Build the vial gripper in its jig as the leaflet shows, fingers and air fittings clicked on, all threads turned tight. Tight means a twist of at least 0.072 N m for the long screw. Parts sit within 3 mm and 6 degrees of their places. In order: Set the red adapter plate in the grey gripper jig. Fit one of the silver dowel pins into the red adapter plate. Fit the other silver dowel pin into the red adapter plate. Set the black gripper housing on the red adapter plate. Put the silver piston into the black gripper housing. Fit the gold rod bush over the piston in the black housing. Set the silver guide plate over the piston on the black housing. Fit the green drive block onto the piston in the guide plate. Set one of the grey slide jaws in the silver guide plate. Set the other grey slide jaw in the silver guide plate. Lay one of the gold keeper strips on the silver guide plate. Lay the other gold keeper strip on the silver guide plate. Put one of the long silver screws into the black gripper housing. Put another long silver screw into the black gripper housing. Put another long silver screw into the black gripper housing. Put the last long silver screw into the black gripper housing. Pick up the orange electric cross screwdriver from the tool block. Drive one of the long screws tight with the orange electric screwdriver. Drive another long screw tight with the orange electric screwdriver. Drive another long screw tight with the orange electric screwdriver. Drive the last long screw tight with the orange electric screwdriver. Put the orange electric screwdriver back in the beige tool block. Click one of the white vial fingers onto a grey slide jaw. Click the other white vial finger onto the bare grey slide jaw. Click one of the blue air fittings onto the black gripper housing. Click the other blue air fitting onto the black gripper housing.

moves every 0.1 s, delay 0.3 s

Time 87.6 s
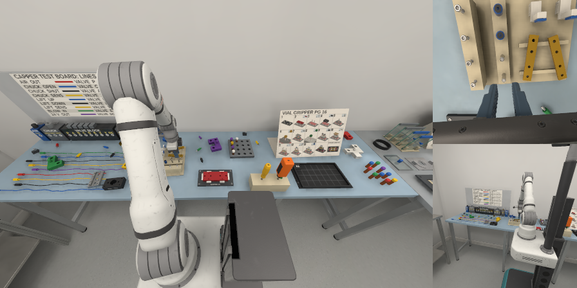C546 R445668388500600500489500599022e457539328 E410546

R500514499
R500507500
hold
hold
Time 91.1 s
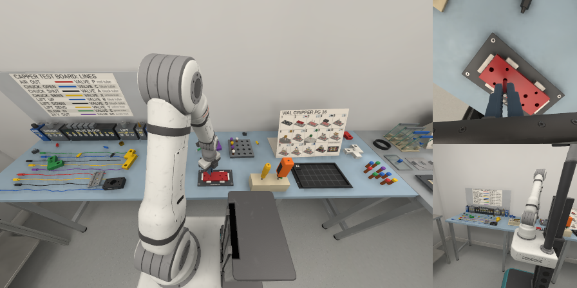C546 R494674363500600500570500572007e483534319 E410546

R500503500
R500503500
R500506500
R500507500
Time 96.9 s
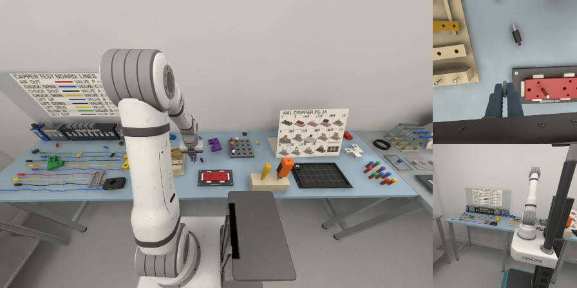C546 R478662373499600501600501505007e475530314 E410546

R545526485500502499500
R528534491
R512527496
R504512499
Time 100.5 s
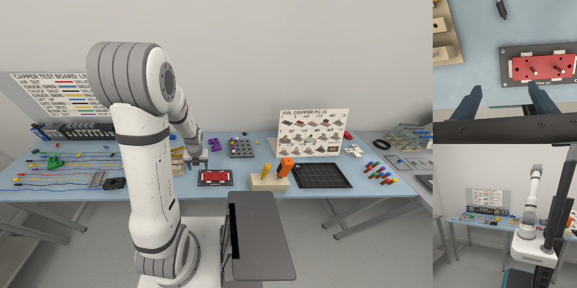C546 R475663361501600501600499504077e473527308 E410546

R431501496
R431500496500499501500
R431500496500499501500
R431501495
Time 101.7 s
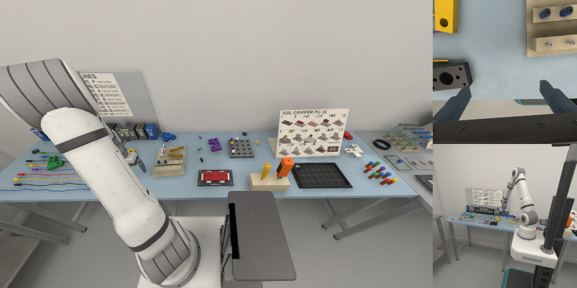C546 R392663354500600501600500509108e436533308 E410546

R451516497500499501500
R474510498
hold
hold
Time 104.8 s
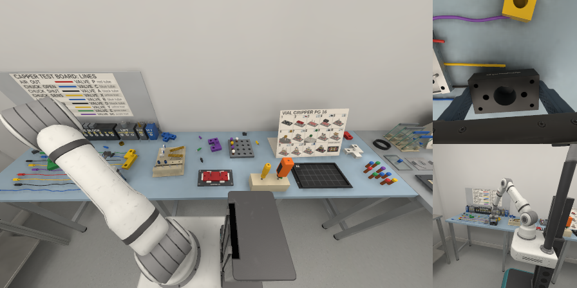C546 R362686351499600500599501513096e409554316 E410546

R547457504
R560473505500502500500
R568488505
R569495506500502499500
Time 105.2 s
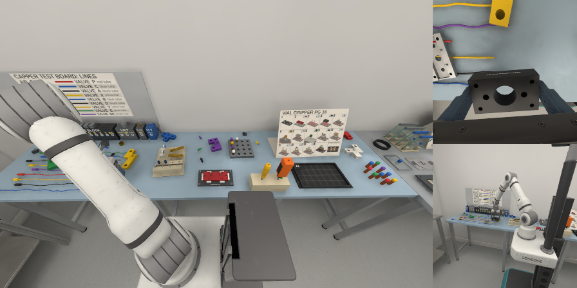C546 R373664352499600500599501511096e424539309 E410546

R569499505
R570499506500501499500
R570499506500501500500
R570499505500502500500
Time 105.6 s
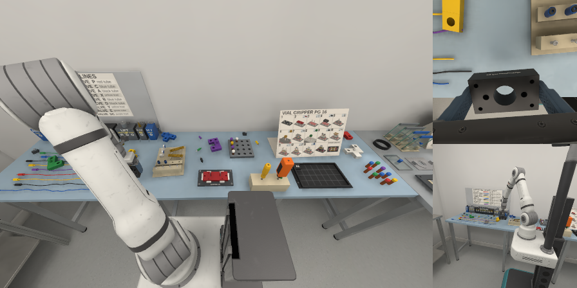C546 R397661354499600500600501509096e436533307 E410546

R570500505
R570499506
R570499506500501499500
R569499506500502499500
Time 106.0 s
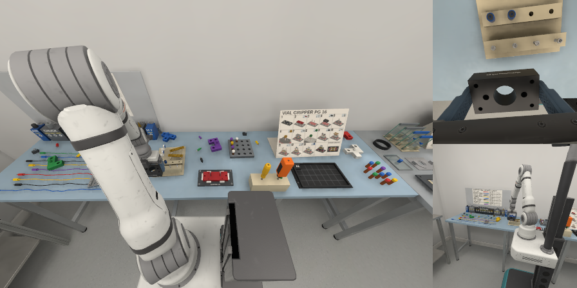C546 R428661357498600500600502507096e453528306 E410546

R569500505
R570500506
R570499506500501499500
R570499506500502499500
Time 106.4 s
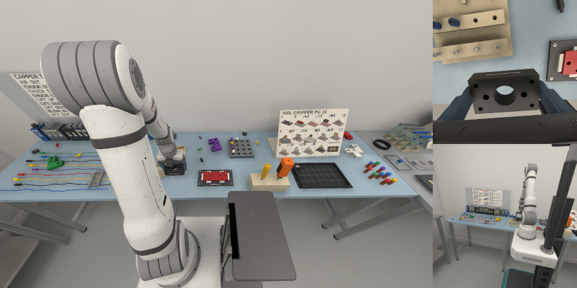C546 R452661359499600500600501505096e461527305 E410546

R570501506
R567505506500502500500
R554515505
R538523504
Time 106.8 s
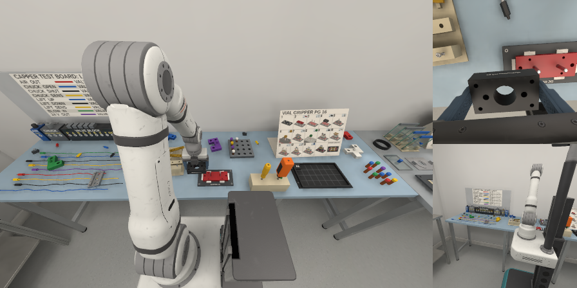C546 R484662362499600500600501503096e476527307 E410546

R520519502
R508509502501500499500
hold
hold
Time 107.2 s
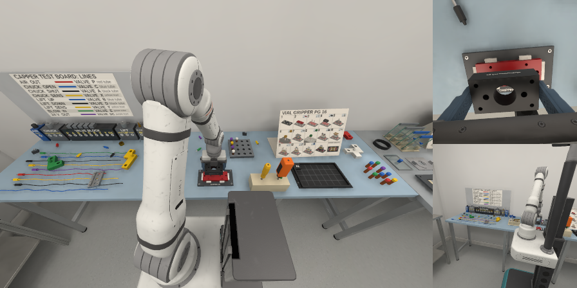C546 R500668363498600500600502502096e484531313 E410546

hold
R500503499
R500505499
R500505500499500500500
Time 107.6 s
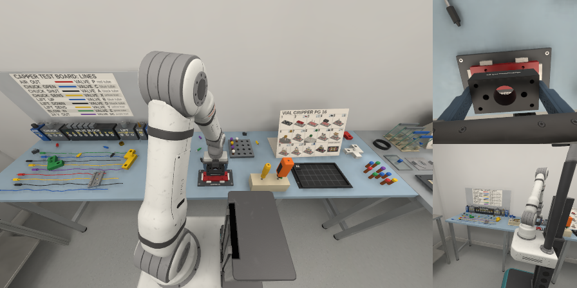C546 R501669363499600501600501502096e485532315 E410546

R500503500
R500503500
R500502500
R500502500
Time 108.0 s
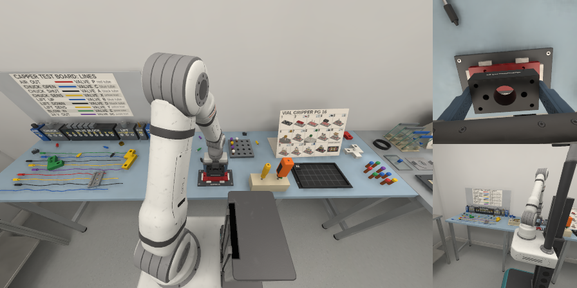C546 R501671363499600500600501502096e486533316 E410546

hold
hold
hold
R500505500
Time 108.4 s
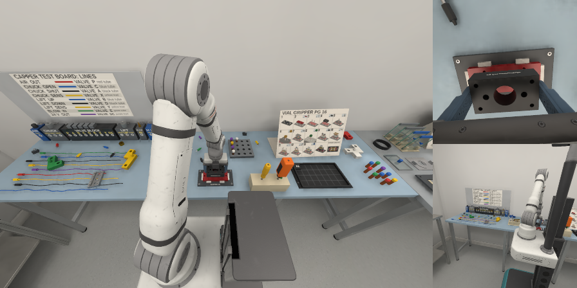C546 R501673363499600500600501502096e486534318 E410546

R500512500
R500516500
R500514500
R499510500
R499505500
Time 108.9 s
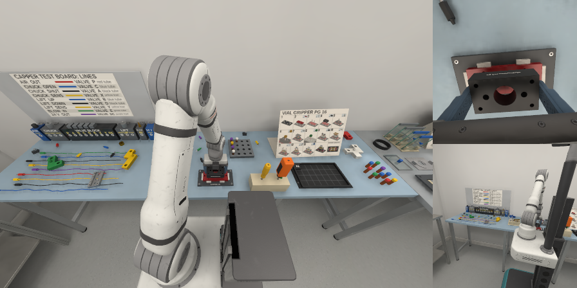C546 R501675363499600500600501502096e487535320 E410546

R500501500
hold
hold
hold
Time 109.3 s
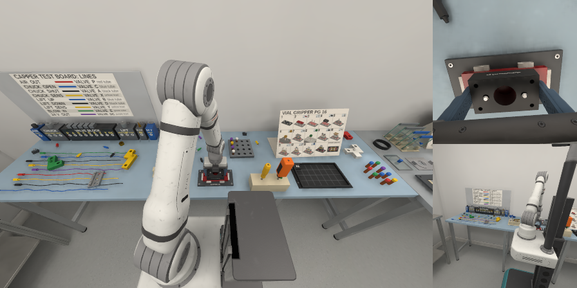C546 R501680363499600500600501502096e488538324 E410546

R500500500500500500510
hold
hold
hold
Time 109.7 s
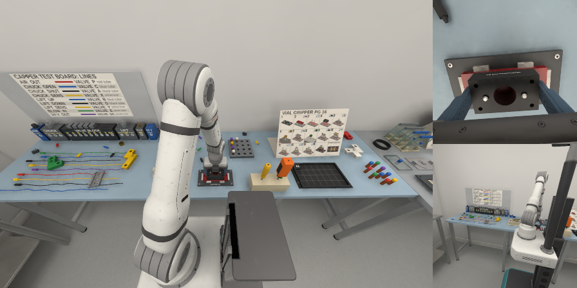C546 R501680363499600500600501502096e488538324 E410546

R500495500
R500485500
R504479501500505500460
R514480504500514500460
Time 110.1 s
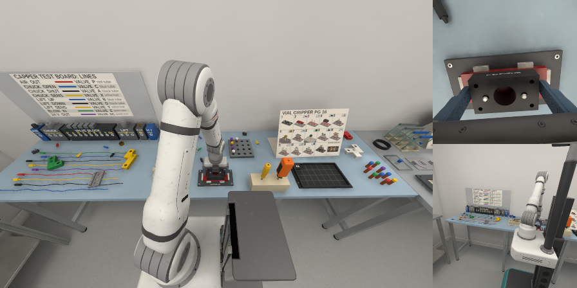C546 R501680363499600500600501502106e488538324 E410546

R526484508500523500460
R536484512500530500460
R540484512500533500460
R541485512500534499460
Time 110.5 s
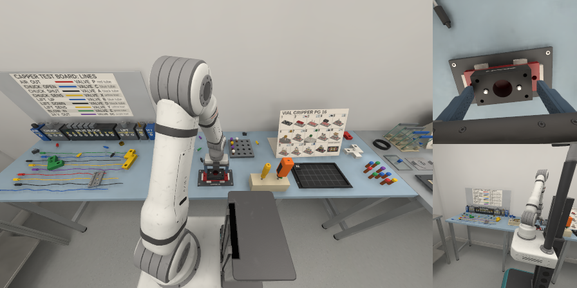C546 R503674364499600500600501494094e488535319 E410546

R540487512499534499460
R541488512500534500468
R542490511500534500500
R542493510500534499500
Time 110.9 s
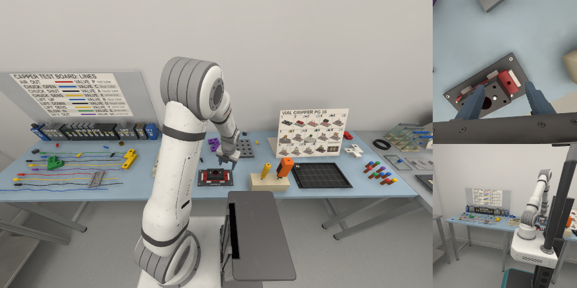C546 R521667369500600501584501446054e495535317 E410546

R542496509500533499500
R541499507500533500500
R543501504500534500500
R543504502500534500500
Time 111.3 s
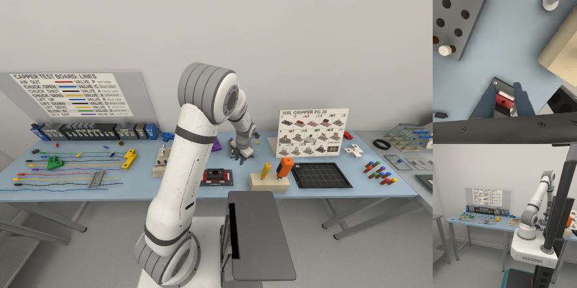C546 R535663373500600501555501417026e500538318 E410546

R544506500500534499500
R544507498500534499500
R544508496500534499500
R542509494500534500500
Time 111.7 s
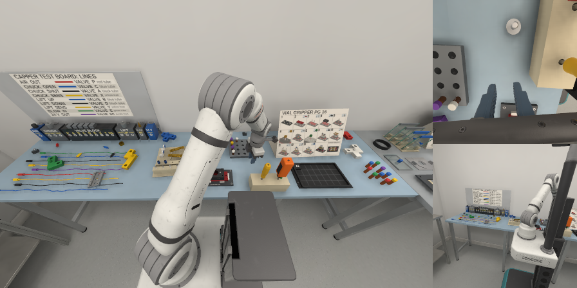C546 R553664376499600500511501401026e510543320 E410546

R534508495500528500500
R518504497500515500500
hold
hold
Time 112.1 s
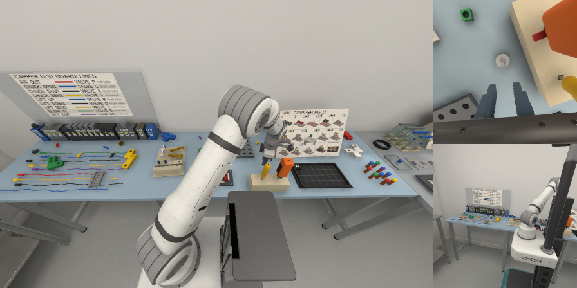C546 R573668374500600500458500409026e522552321 E410546

R500500500
R500502500
R500513499500500499500
R500526498
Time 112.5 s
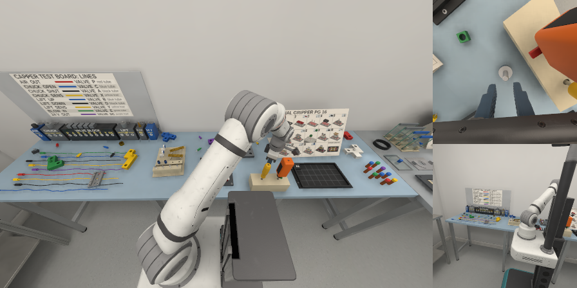C546 R575668374500600500451500413026e523553321 E410546

R500531498
R501526499
R500515500
R500507500
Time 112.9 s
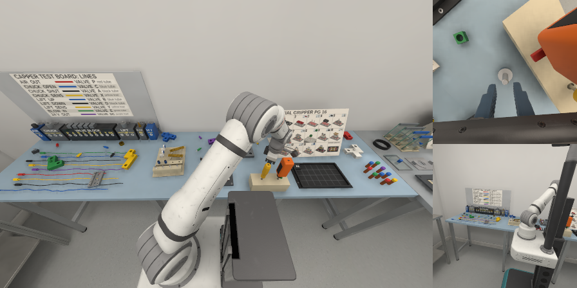C546 R575673373500600500451501413026e524555322 E410546

hold
hold
R500499500500500500474
hold
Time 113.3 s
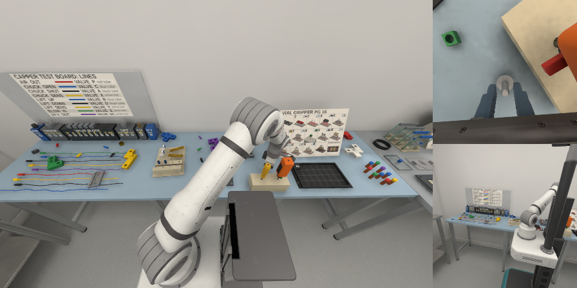C546 R575681373500600500451500413026e526559324 E410546

hold
hold
hold
hold
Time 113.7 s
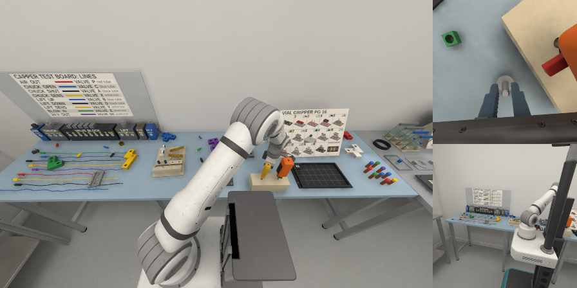C546 R576681373500600500451501413015e526559324 E410546

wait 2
R499482500
R497463500
R490445499
R479443497
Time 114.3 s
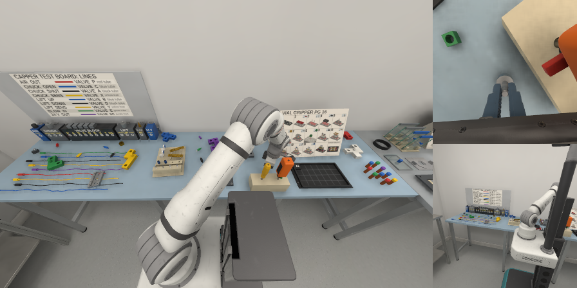C546 R575680373500600500451500413011e526559324 E410546

R462452495
R447467493
R438484492
R435494492
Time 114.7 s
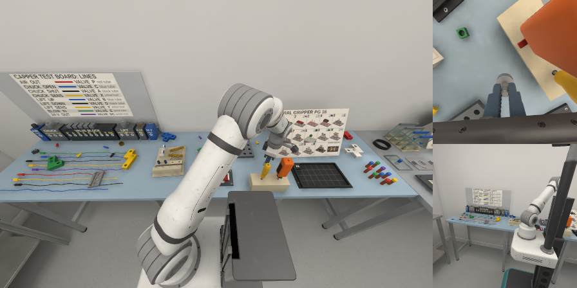C546 R570660372501600501451501413011e518548318 E410546

R433500491
R433500491
R433500491
R433501492
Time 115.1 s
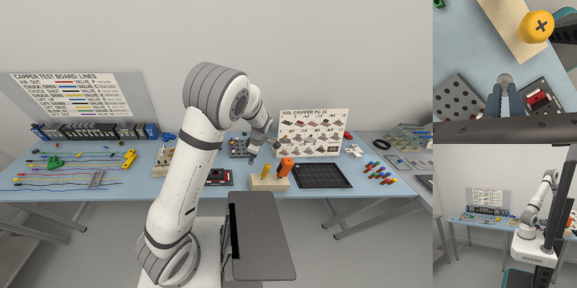C546 R542653368501600500451501413011e500534311 E410546

R434506492
R438513493
R453525494
R472533497
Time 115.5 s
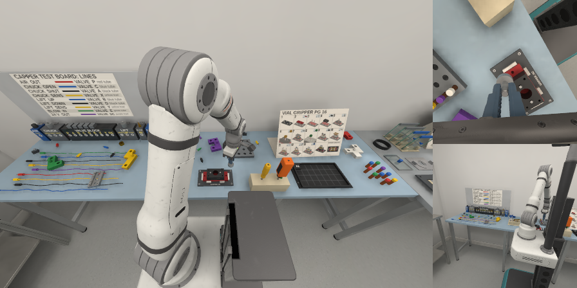C546 R515654365501600500451501413011e487528306 E410546

R488526499
R496512500
hold
hold
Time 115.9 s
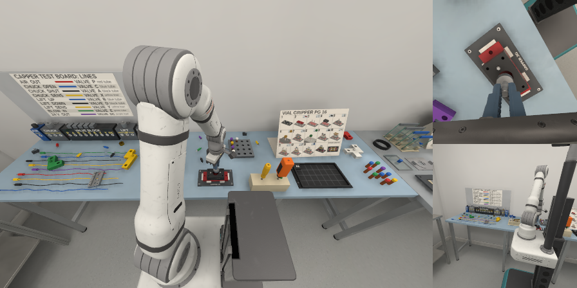C546 R502664363500600500451500413011e483529309 E410546

R501500501
hold
hold
R500503500
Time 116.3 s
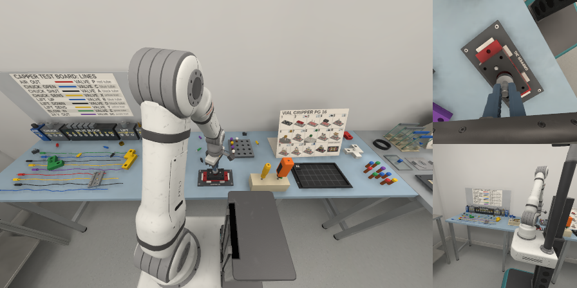C546 R501665363500600500451500413011e484530312 E410546

R501506500
R501506500
R500504500
R499503499
R499504499
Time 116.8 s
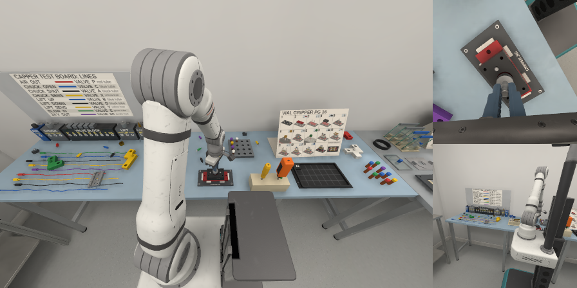C546 R501666363500600500451500413011e484531313 E410546

R500503500
R500502500
hold
R500500500
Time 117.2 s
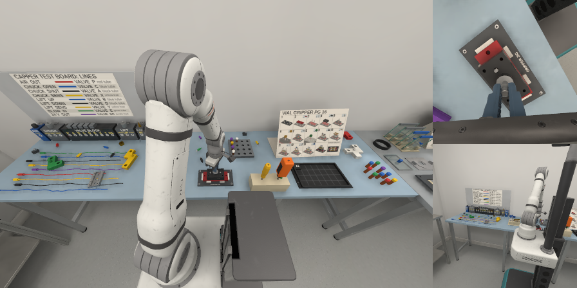C546 R501668363500600500451500413011e485532314 E410546

hold
hold
R500506500
R500511500
R500514500
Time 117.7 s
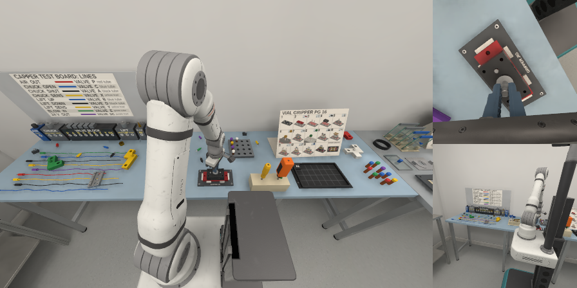C546 R501669363500600500451500413011e485532314 E410546

R500512500
R500508500
R500505500
hold
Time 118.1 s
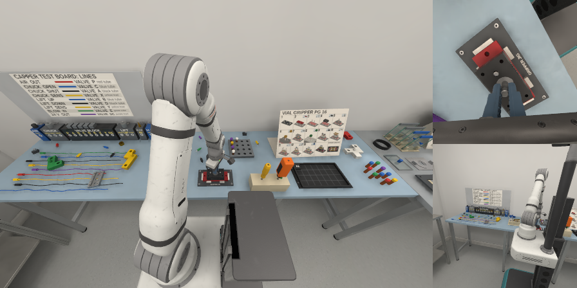C546 R501673363500600500451500413011e486533317 E410546

hold
R500501500500500500510
R500501500500500500508
hold
hold
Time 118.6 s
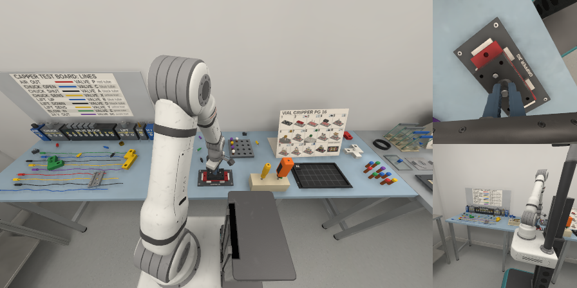C546 R501675363500600500451500413011e487535319 E410546

R499498500
R499487500500499500500
R495476501500496499527
R477473508500486497500
